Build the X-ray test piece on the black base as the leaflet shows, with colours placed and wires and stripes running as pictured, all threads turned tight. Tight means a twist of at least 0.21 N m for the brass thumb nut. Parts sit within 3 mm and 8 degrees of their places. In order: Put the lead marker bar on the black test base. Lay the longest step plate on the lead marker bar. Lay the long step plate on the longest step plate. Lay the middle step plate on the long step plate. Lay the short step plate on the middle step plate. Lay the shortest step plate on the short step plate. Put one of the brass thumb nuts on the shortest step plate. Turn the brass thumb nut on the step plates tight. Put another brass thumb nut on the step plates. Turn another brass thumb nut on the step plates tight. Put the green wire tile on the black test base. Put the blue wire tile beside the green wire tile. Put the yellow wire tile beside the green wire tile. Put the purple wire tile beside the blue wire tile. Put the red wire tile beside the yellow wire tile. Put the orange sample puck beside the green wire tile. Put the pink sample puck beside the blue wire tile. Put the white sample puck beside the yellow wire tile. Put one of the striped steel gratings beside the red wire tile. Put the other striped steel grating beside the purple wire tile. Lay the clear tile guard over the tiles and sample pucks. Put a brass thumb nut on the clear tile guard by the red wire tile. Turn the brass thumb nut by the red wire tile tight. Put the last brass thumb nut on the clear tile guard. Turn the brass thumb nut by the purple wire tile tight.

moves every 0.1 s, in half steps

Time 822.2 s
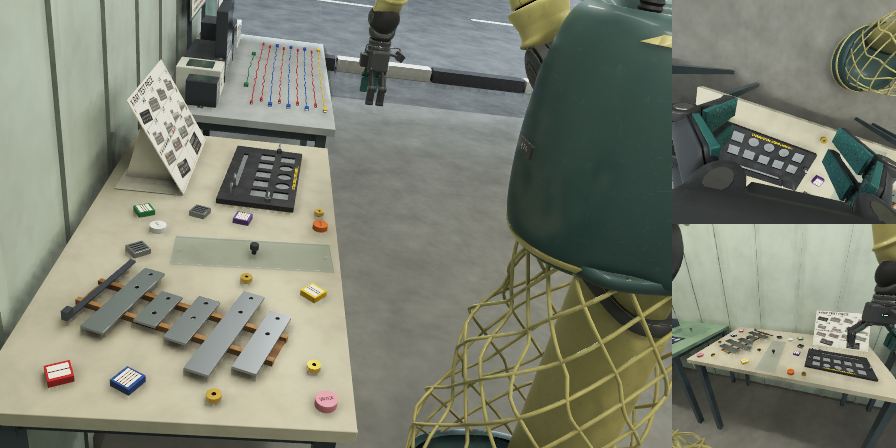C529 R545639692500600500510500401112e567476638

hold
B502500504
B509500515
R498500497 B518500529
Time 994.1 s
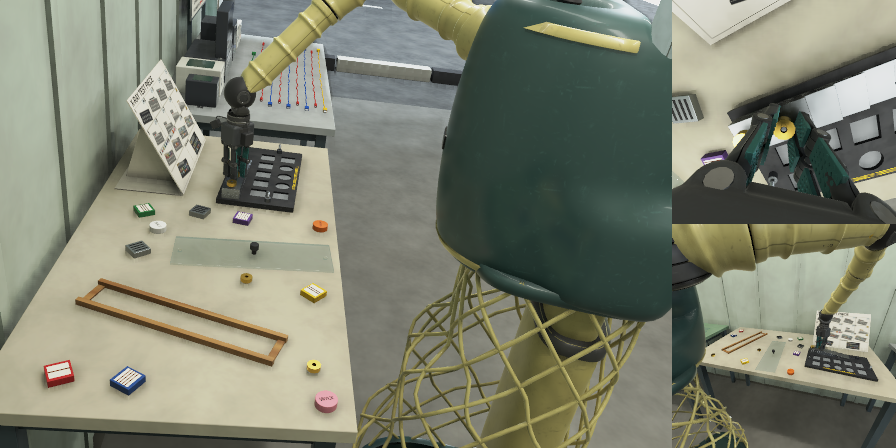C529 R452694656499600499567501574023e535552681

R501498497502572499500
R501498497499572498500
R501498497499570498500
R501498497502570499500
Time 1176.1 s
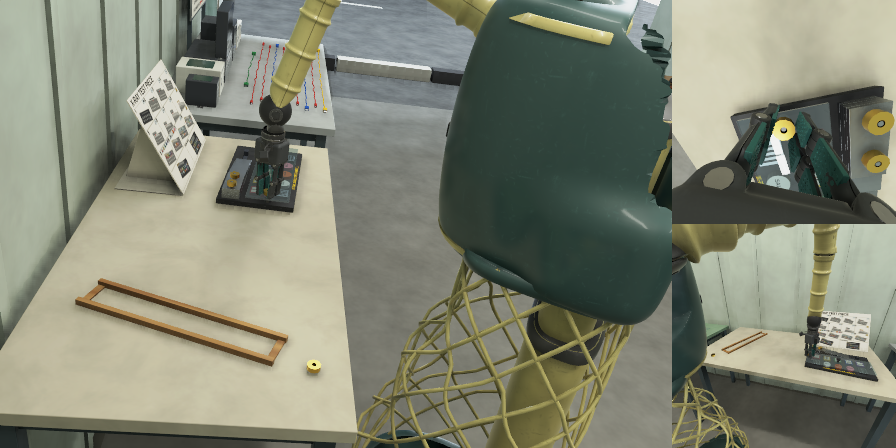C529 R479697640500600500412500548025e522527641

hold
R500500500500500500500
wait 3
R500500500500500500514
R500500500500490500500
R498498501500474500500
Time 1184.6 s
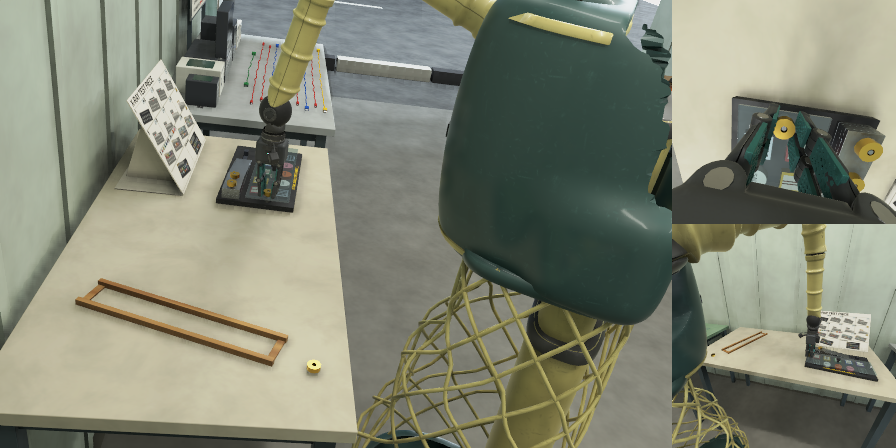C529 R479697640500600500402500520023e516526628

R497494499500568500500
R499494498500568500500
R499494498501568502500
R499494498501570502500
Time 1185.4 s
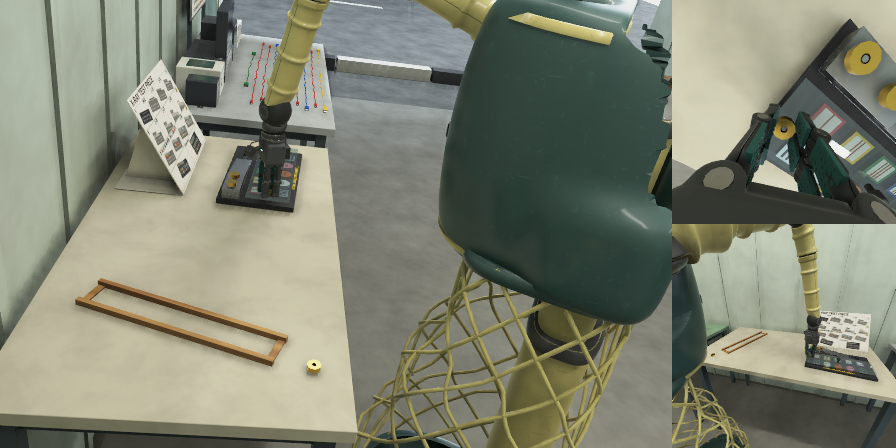C529 R479697640500600500468500595023e511527615

R500494500501560502500
R499494498500542500500
R499494498500518500500
hold
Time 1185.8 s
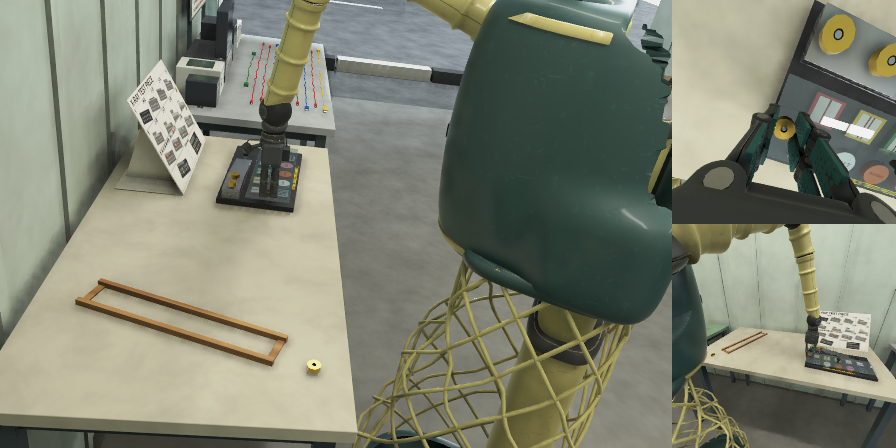C529 R479697640500600500492500600023e510527611

hold
R497494499500496500516
R497496499500482500500
R497496499500462500500
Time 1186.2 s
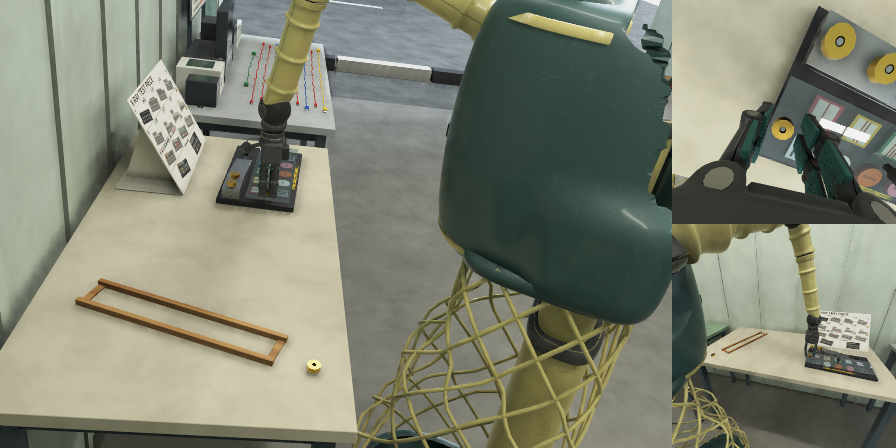C529 R478697640500600500487500599039e510527611

R502500499500430500500
R503502501500404500500
R503500501500394500500
R502500499500392500500
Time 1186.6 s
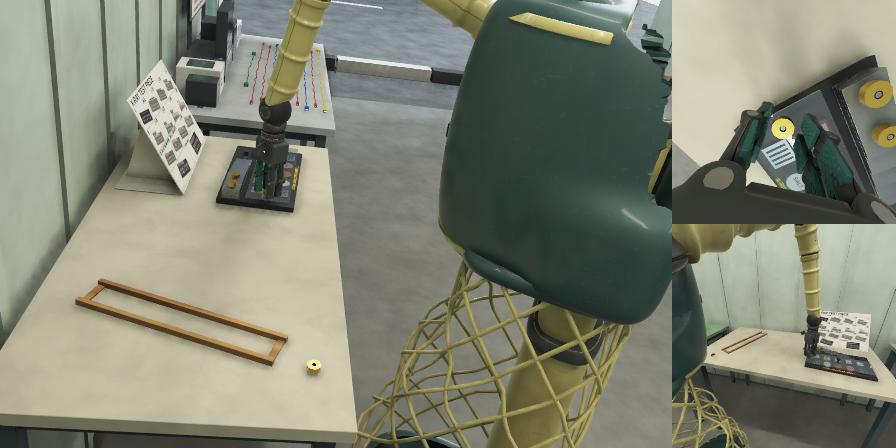C529 R479697640500600500430500572039e513526619

R499498498500392500500e520498550
R500500500500392500500
R500500500500392500500
R500500500500392500500
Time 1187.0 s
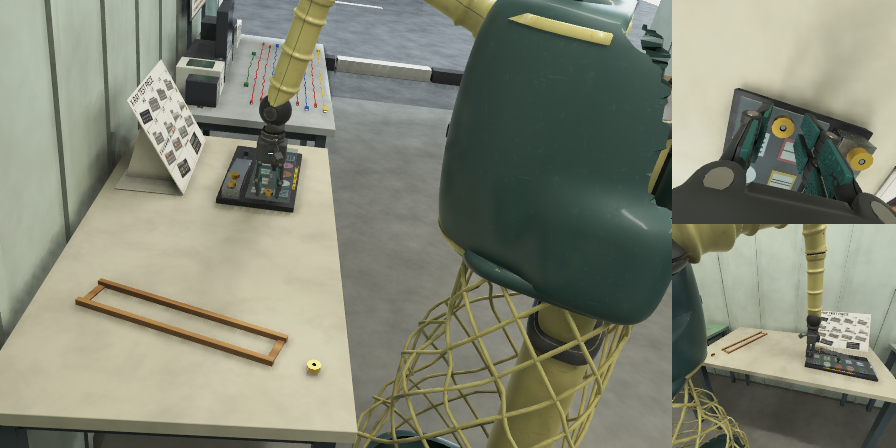C529 R479697640500600500401500487039e517526628

R499500498500392500500
R502500499500394500500
R502500499502394499500
R502500499501392497500e523508552
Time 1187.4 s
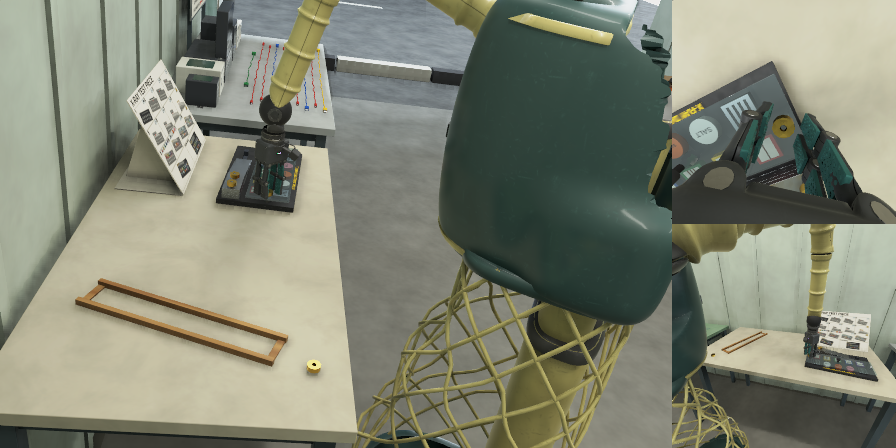C529 R479697640500600501441500419039e520526637

R500500500499392498500
R500500500500394500500
R500500500500394500500
R501498497500392500500
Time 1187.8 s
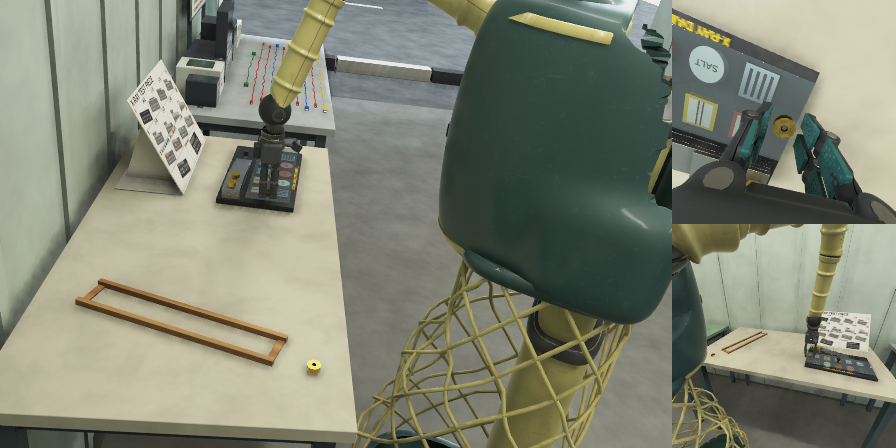C529 R478697640500600501518501402039e526529649

R500498500500392500500
R500500500500392500500e537528564
R500502500500392500500
R503502501499392498500
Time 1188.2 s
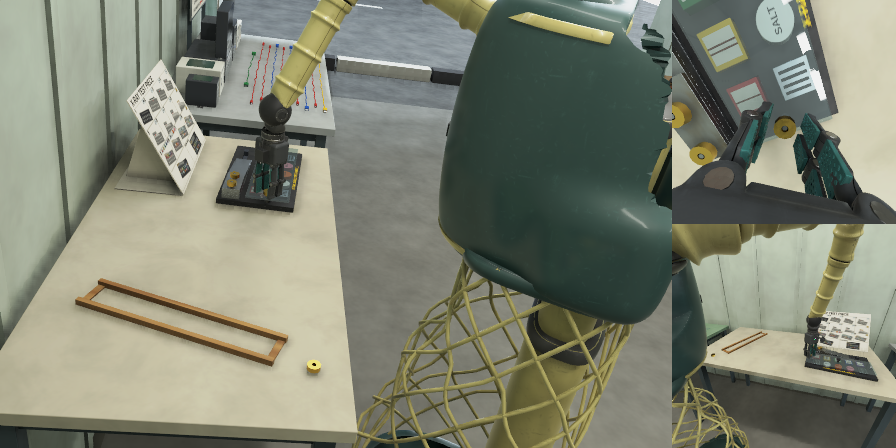C529 R478697640500600501584500446039e533534662

R502500499499394498500
R501500497500394500500e531530545
R499498498498392501500
R500500500500392500500
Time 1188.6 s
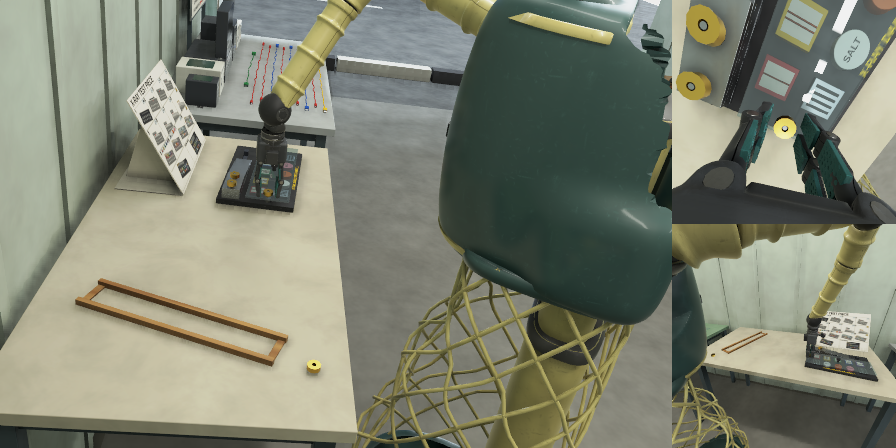C529 R478697640500600500597500524039e540541672

R500500500500394500500e522524529
R501500497500396500500
R502500499500396500500
R501500497500396500500e517522522
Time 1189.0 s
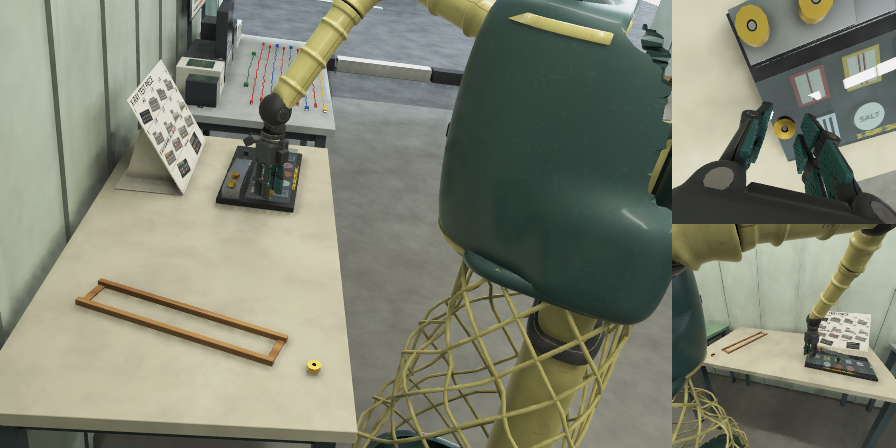C529 R479697640500600501551499586039e544545676

R500500500500398500500
R500500500499400498500
R500500500500420500500e512514514
R499500498500446500500
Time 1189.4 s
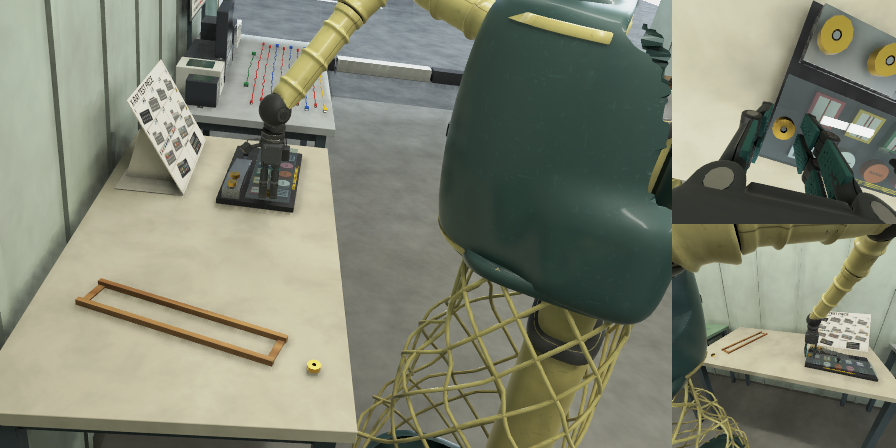C529 R478697640500600501489499599039e547549680

R500500500500472500500
hold
hold
R499500498500500500500
hold
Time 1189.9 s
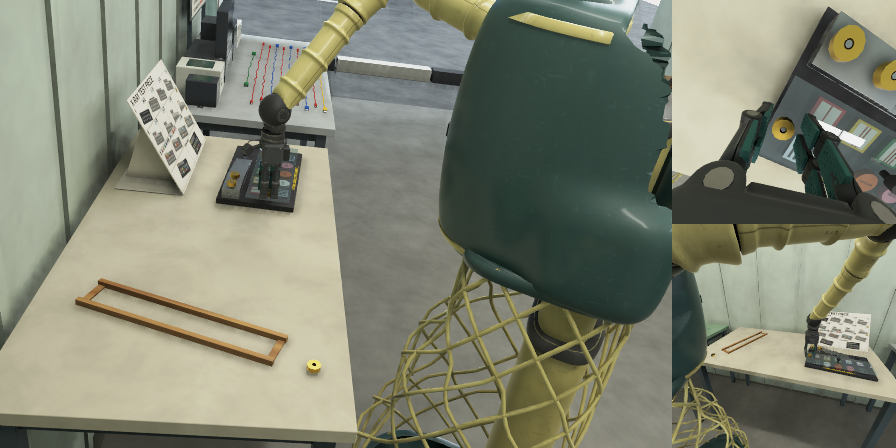C529 R478697640500600501480499598039e547549681

R500498500500502500476
R502498499500512500500
R502500499500524500500
R499500498500538500500
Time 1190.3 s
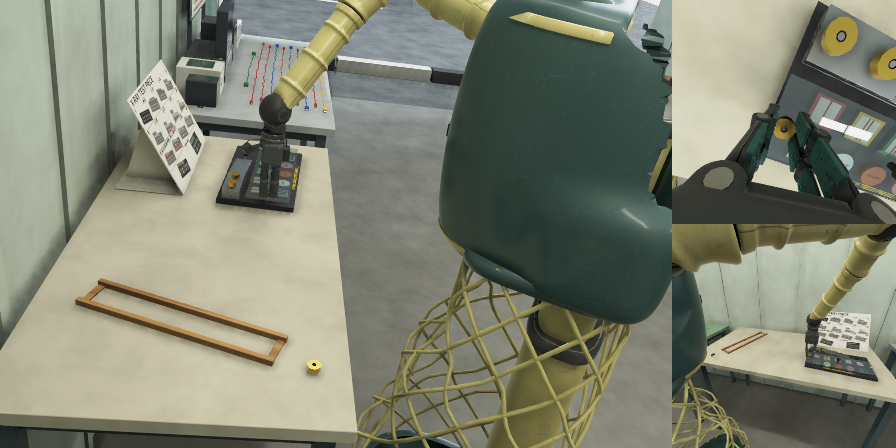C529 R479697640500600500493500600023e547549680

R499500498500552500500
R499500498500562500491
R499500498500568500500
R499500498500570500500
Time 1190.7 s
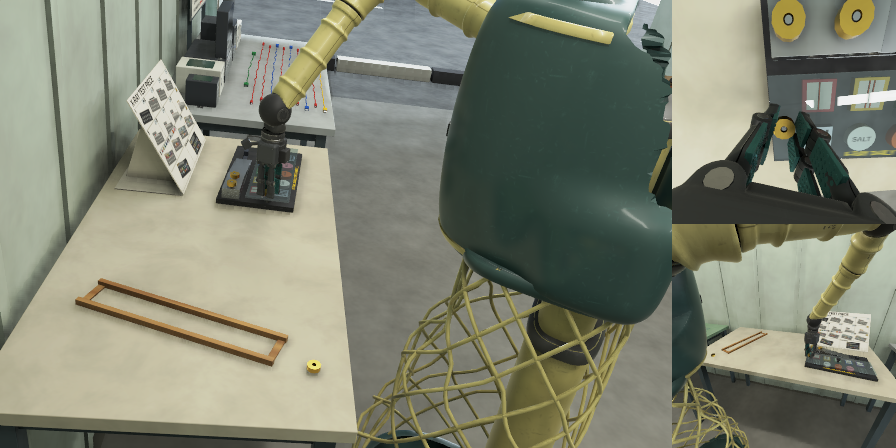C529 R479697640500600500539500592023e545546678

R499500498500570500500
R499500498501572502500
R499500498501572502500
R499500498500570500500
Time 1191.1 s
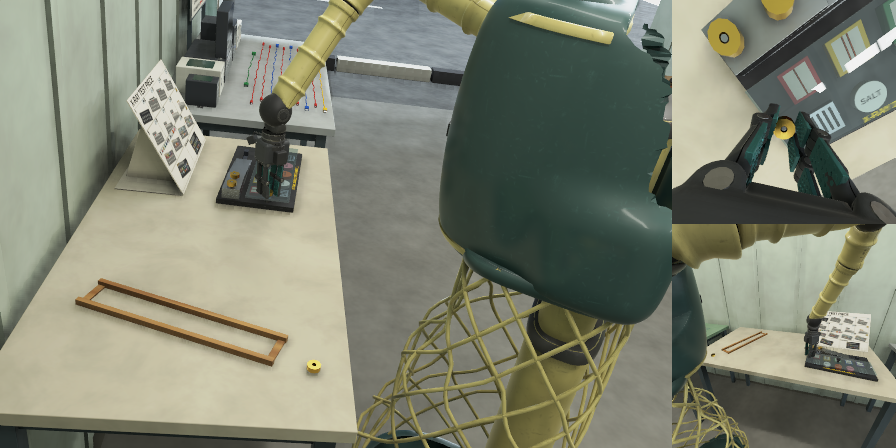C529 R479697640500600500577500564023e541542673

R499500498500570500500
R499500498500572500500
R499500498500572500500
R499500498500570500500
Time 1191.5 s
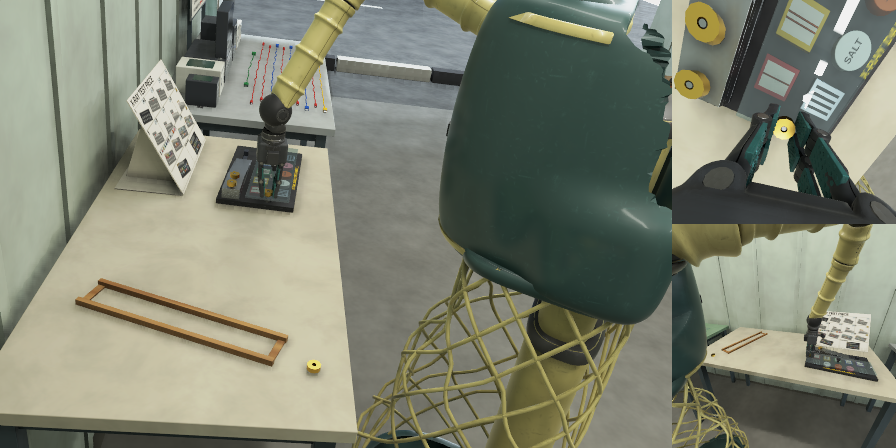C529 R479697640500600500600500509023e537538667

R499500498500570500500
R499498498500572500500
R499498498500572500500
R497498499502570499500
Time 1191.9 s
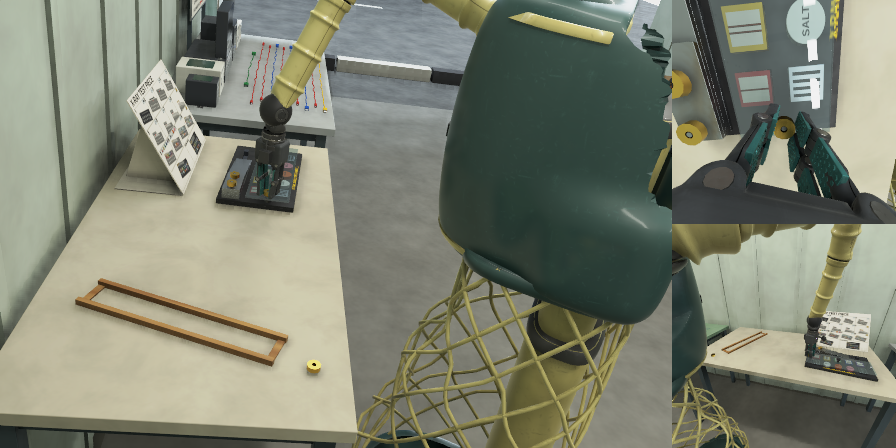C529 R479697640500600500590500457023e532533660

R497498499502570499500
R497498499500570500500
R497498499500570500500
R497498499500572500500
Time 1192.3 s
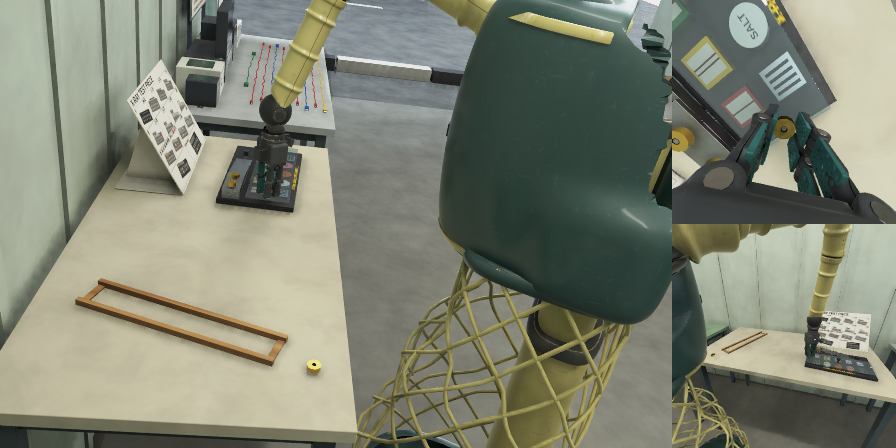C529 R479697640500600500562500421023e527530651

R497498499503572501500
R497498499502570499500
R497498499500570500500
R497498499501570502500
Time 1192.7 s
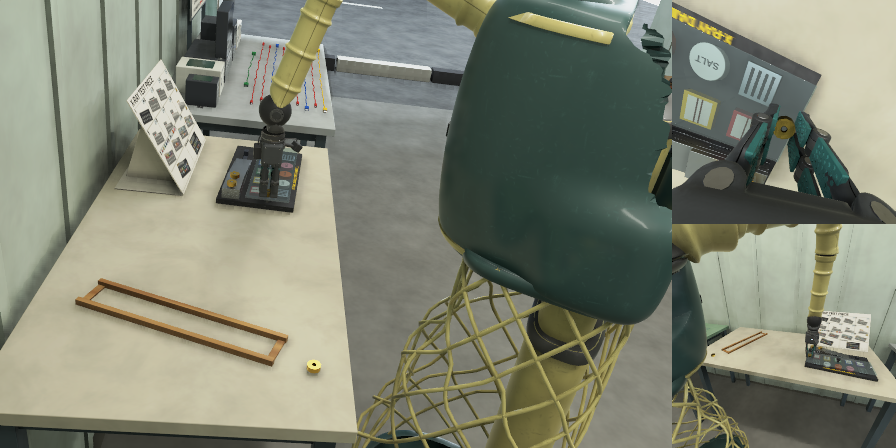C529 R479697640500600500506500400023e523528643

R497498499501570502500
R497498499501572502500
R497498499500572500500
R497498499500570500500
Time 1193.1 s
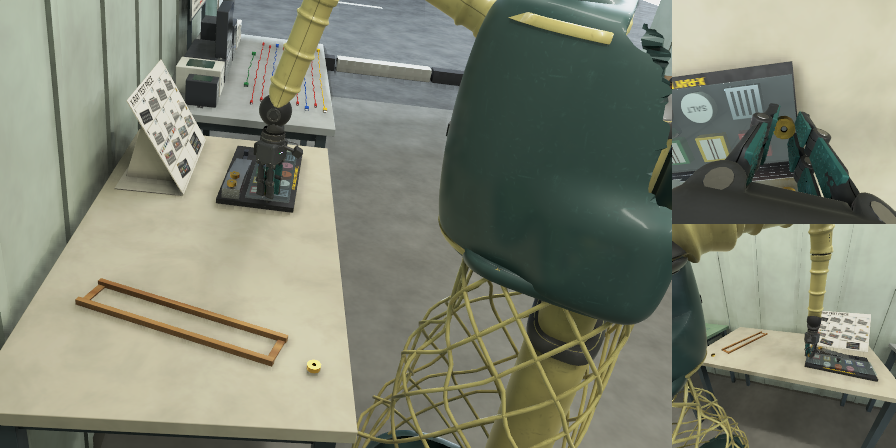C529 R479697640500600500454500411023e520527636

R497496499500570500500
R497496499500570500500
R497496499501570502500
R497496499501572502500
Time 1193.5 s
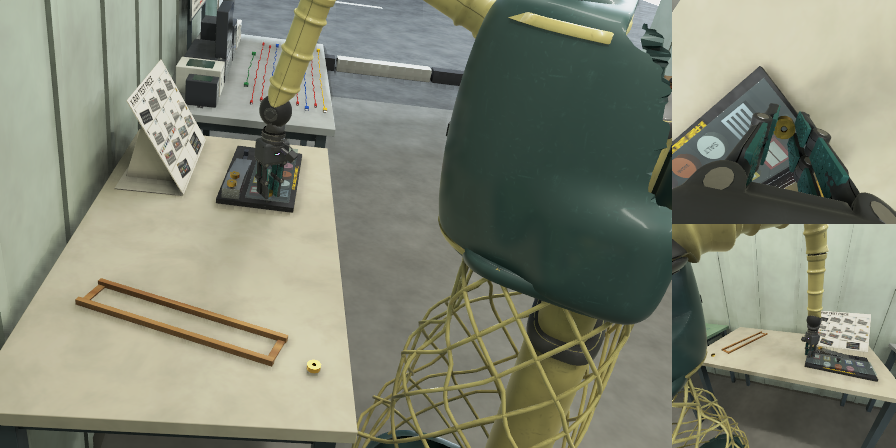C529 R479697640500600500415500447023e517526630

R497496499500572500500
R497496499500570500500
R497496499500570500500
R497496499500572500500
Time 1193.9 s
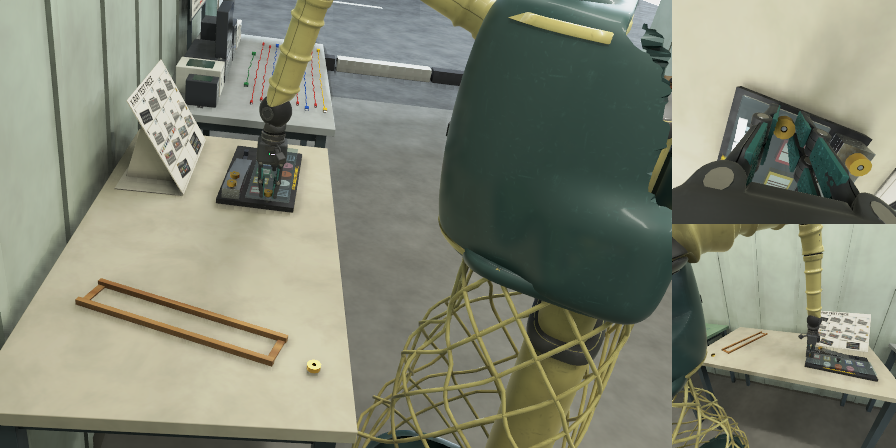C529 R479697640500600500400500498023e515526624

R497496499500572500500
R499496498502570499500
R499496498502570499500
R499496498501570502500
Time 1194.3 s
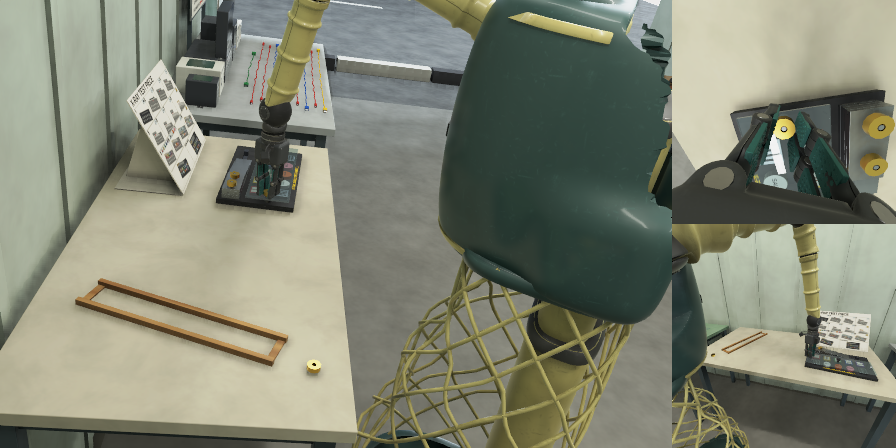C529 R479697640500600500413500550023e512527617

R499496498501570502500
R497496499500570500500
R497496499500572500500
R499496498501572502500
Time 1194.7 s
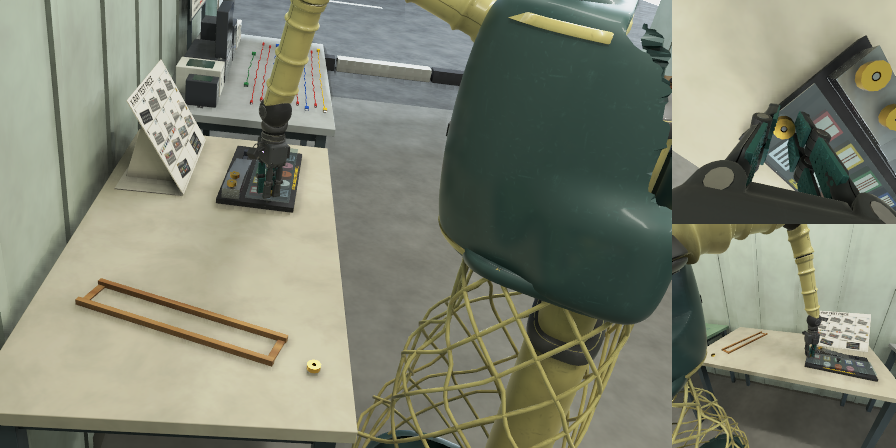C529 R479697640500600500445500584023e510528610

R499496498501570502500
R499496498500570500500
R499496498500570500500
R499496498500570500500
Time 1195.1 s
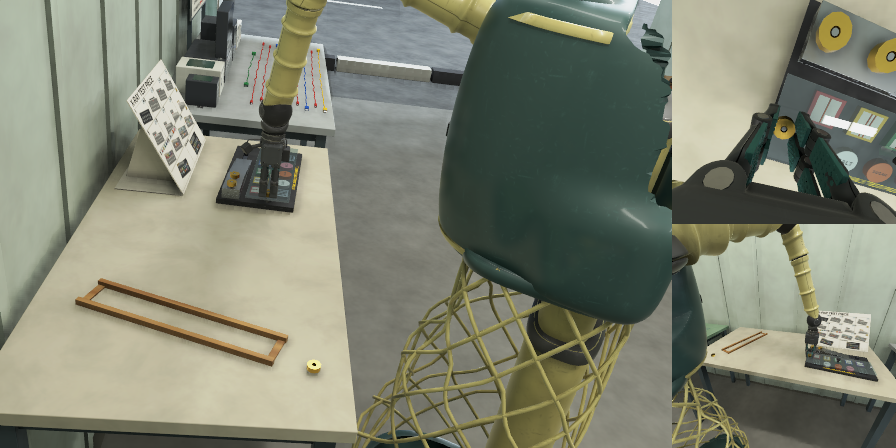C529 R479697640500600500502500600023e507530601

R499496498501570502500
R499496498501566502500
R497496499500560500500
R497496499500540500500
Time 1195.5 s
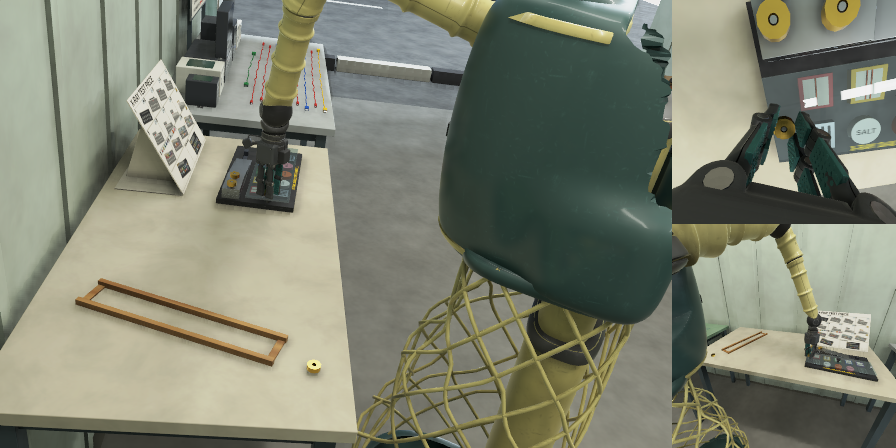C529 R479698640500600500544500590023e505532593

hold
hold
R500500500500500500500
hold
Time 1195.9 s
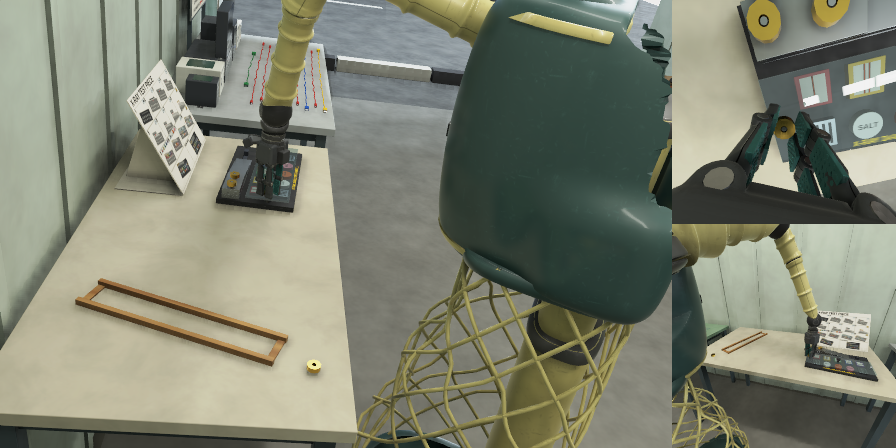C529 R479698640500600500550500586023e505533592

hold
hold
R500500500500500500500
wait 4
R500498500500490500516
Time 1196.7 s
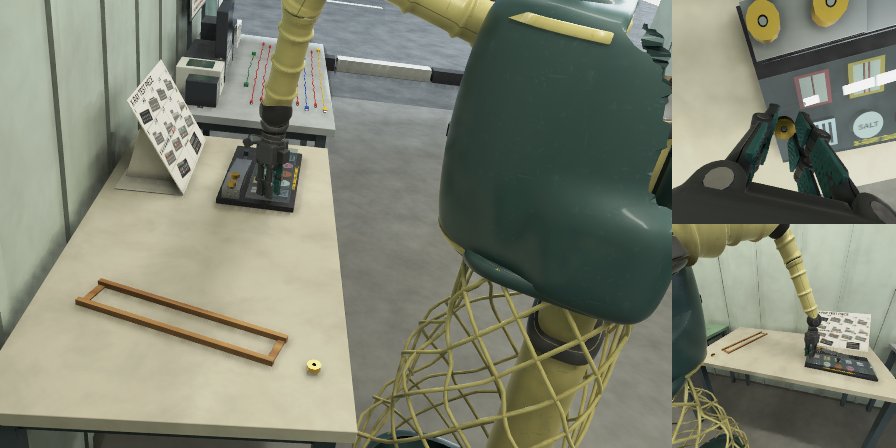C529 R479698640500600500551500586023e505533592

R499498498502476499500e508486529
R499498498502452499500
R500498500500422500500
R500498500500400500500
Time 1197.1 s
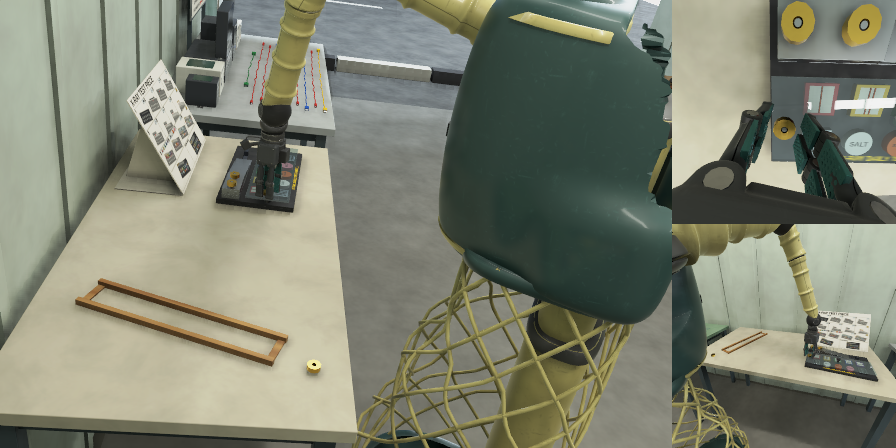C529 R479697640500600501518499598039e507530600

R500498500500394500500
R502500499500394500500
R502500499500394500500
R500500500499392498500
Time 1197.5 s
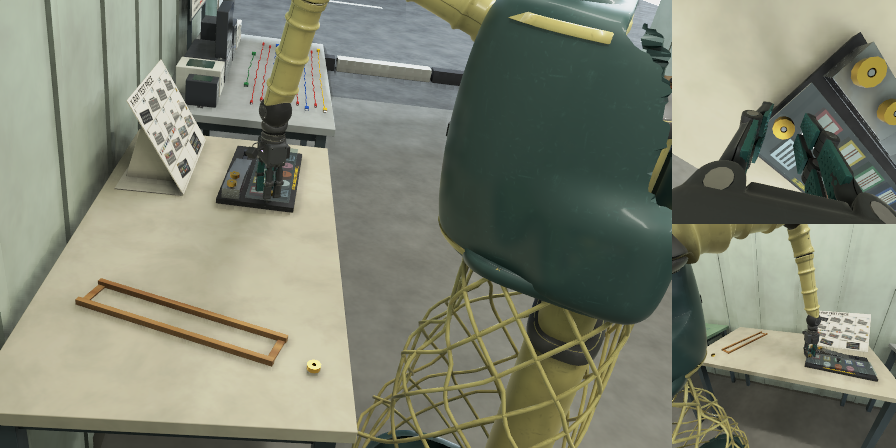C529 R479697640500600501441499581039e510527612

R500500500499394498500
R500500500500408500500
R500500500500434500500
R500498500500462500500e507498522
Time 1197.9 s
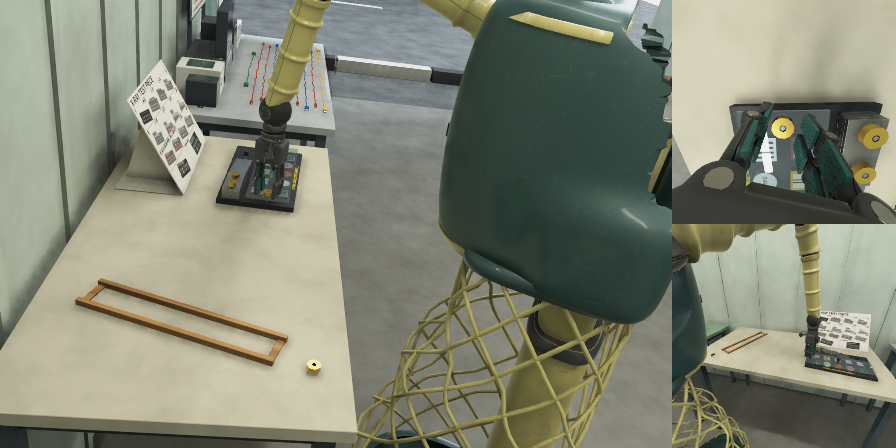C529 R479697640500600500404500526039e513526620

hold
R500500500500498500500
hold
hold
